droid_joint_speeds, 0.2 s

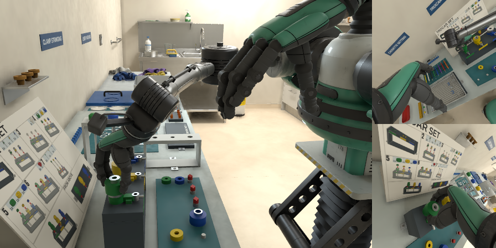R joints 90 -11 -93 54 55 -100 111, 554 77 160, 2 1 -100, 66 -75 1, 36, tips 14 22 124, 24 72 125, 6 72 125, -10 42 57, -22 42 52. L joints 90 90 -45 138 95 -95 48, 324 275 379, 0 0 -100, -100 0 0, 96, tips 15 12 123, 21 -106 124, 4 -106 125, -13 -107 122, -28 -104 102. Torso joints 344. Base. Camera 476 653 483, -11 -94 -32, -99 11 2

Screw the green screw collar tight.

[-0.01, -0.09, 0.05, -0.20, 0.01, -0.06, 0.04, 0.79, 0.005, 0.036, -0.011, 0.000, -0.015, 0.000, 0.000, -0.016, -0.005, 0.000, 0.000, 0.000, -0.002, 0.002, -0.006, 0.01, -0.04, 0.01, 0.00, -0.01, -0.03, 0.03, 0.00, 0.000, 0.000, 0.000, 0.000, 0.000, 0.000, 0.000, 0.000, 0.000, 0.000, 0.000, 0.000, 0.000, 0.000, 0.000, 0.000, 0.000, 0.000, 0.00]
